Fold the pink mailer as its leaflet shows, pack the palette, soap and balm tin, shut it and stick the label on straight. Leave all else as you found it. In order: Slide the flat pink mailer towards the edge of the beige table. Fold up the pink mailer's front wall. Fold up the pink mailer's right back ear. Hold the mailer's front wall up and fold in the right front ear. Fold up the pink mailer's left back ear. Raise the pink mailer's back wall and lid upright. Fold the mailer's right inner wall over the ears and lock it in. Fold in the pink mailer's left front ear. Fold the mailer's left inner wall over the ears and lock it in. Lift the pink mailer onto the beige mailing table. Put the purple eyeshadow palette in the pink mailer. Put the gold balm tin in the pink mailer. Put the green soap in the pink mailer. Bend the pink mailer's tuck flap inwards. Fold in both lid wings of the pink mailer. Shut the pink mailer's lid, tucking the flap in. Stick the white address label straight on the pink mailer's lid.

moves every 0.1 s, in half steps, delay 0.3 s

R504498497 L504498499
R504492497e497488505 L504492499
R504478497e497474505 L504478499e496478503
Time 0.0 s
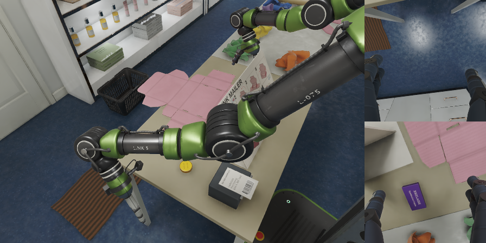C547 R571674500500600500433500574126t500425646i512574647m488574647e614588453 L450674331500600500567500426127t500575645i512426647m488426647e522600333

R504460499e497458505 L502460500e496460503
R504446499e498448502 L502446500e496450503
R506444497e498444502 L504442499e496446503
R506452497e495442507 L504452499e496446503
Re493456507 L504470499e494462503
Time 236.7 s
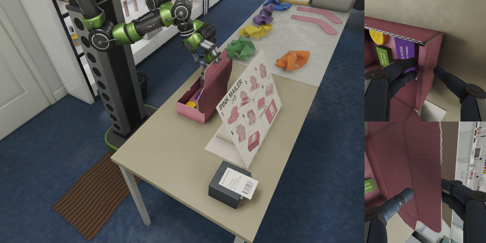C547 R525641464569559457550419469037t500473645i512526647m488526647e412616485 L525691498492589455547543577024t500521646i512480647m488480647e464617572

R492498503495500493500t500506500i500495500m500494500 Lt500495500i500506500m500506500
R493498505495500493500t500506500i500495500m500494500 Lt500497500i500506500m500501500
R495498505495500493500t500505500i500495500m500499500 L498502500t500500499i500506500
R494498503495500493500t500505500i500495500 L498504500t500492497i500505498m500508497
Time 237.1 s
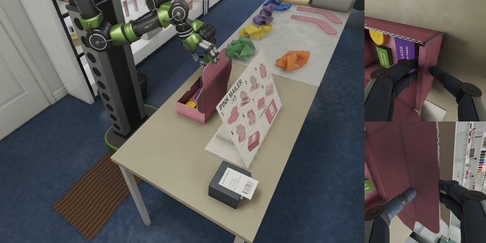C547 R525640464571555456546416471026t500477646i512521647m488520647e409617485 L525691498492589455547543577012t500515646i512486647m488487647e464617572

R494498503495500493500t500506500i500495500 Lt500480490i500514492m500518492
R494500503495500491500t500505500i500500499 Lt500470483i500522487m500526487
R496510503492500487500t500505500 L498502500t500469481i500524486m500527486
R500518500489500481500t500506498i500494498m500494498 Lt500471482
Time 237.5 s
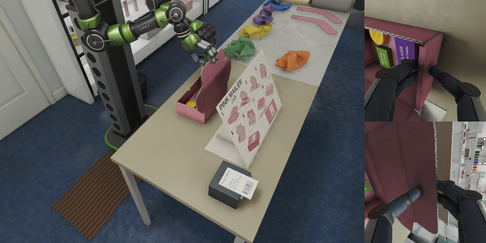C547 R524640465573550454543414474016t500484646i512516647m488517647e407617485 L525691498493589455548543577009t500514645i512490648m488488647e464617572

R494526503489500479500t500516491i500482493m500484494 L498500500m500527486
R487532508489500479500t500525484i500471488m500475489 Lt500472483i500524486
R481536511489500479500t500525483i500471486m500474487
R479538511487498480500t500522487m500476489
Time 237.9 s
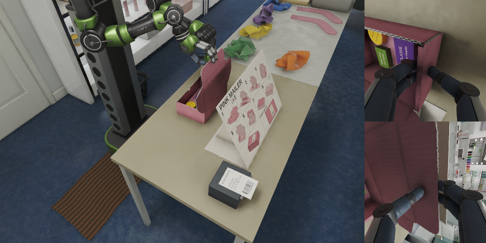C547 R524641465576543452537410477011t500490645i512518647m488518647e403617485 L525691498493589455548542577004t500511644i512491646m488489647e464617572

R481540509484498478500t500519489
R485544506484500478500t500516491m500477489
R490550504482500474500
R498550498481500471500
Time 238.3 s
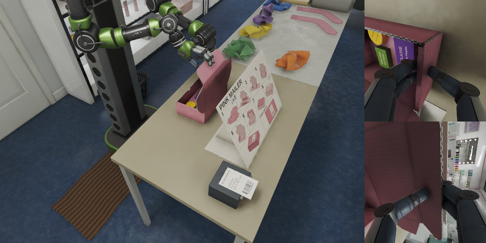C547 R521646467581529449524404485000t500499640i512512646m488513645e394617484 L525691498493589455548542577004t500511644i512491646m488489647e464617572

R503548495479500469500
R507546493479500467500
R509544491479500467500
R511540492481500469500
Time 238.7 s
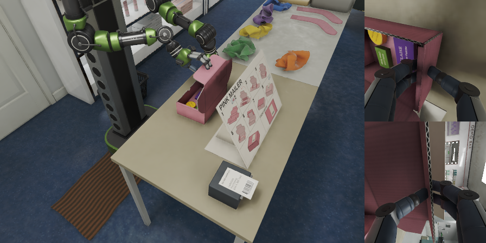C547 R520651467584512447510401494000t500498641i512512645m488512645e390617484 L525691498493589455548542577004t500511644i512491646m488489647e464617572

R507530495486500478500
Rt500519488m500480490
hold
hold
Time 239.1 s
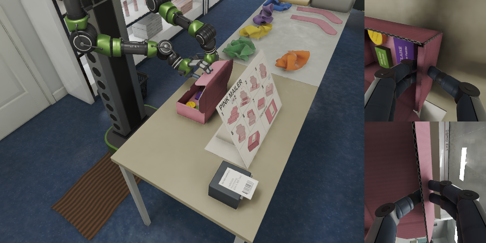C547 R522657466584488447490401507000t500496642i512511645m488511645e393617484 L525691498493589455548542577004t500511644i512491646m488489647e464617572

hold
R494504501503500508500t500515491i500481491m500484493 Lt500479489i500519490m500521490
R492500503506500511500t500505497i500493497m500494498 L498498500t500492497i500507497m500508497
R490494504508500515500t500499500i500501500m500501500 Lt500501500i500499500m500499500
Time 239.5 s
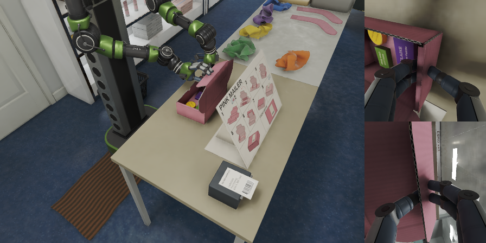C547 R523658466583481448484402510000t500496643i512511645m488511645e395617484 L525691498493589455548542577004t500511644i512491646m488489647e464617572

R490492504508500515500t500498500i500502500m500502500 L498496500t500502500i500498500m500498500
R490488504508500515500t500497500i500503500m500503500 Lt500503500i500497500m500497500
R491486505508500513500t500496500i500503500m500503500 L498494500t500503500i500496500m500496500
R491484505508500513500t500484501i500512500m500513500 L501480504t500514500i500486499m500487499
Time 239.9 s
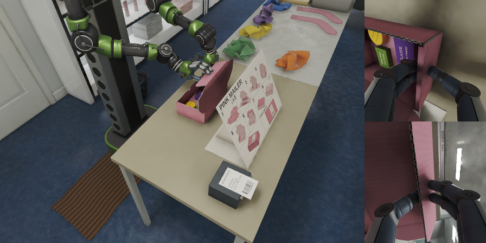C547 R522657466584487448489401507002t500494643i512513645m488513645e394617484 L525691498493589455548542577008t500513644i512489647m488487647e464617572

R489484506508500513500t500483502i500514500m500515500 L503462506t500513501i500487500
R489482506508500513500t500486502i500513500m500515500 L505440509t500509501m500491500
R491480505508500513500t500492501i500509500m500508500 L508426513498504498500
R491478505508500513500m500500501 L527422516493522491500m500499500
